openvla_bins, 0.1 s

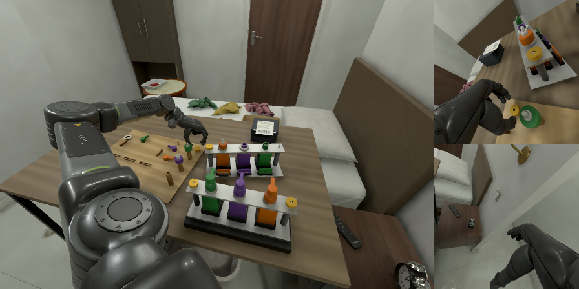R 489 241 1, 3 78 62, 81 -38 45, 96, tips 15 -12 123, 21 106 124, 4 106 125, -13 107 122, -28 104 102. L -92 -5 807, 3 78 62, -95 22 -22, 38, tips 15 -21 124, 24 -73 125, 7 -73 125, -9 -40 66, -21 -39 60. Base. Head 54 37. Camera 1396, -3 -78 -62

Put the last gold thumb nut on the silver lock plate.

128 128 128 128 128 128 255 128 128 128 128 128 128 128 128 128 128 128 128 128 128 128 129 128 128 128 128 128 99 128 128 128 128 128 128 128 128 128 128 128 128 128 128 128 128 128 128 128 128
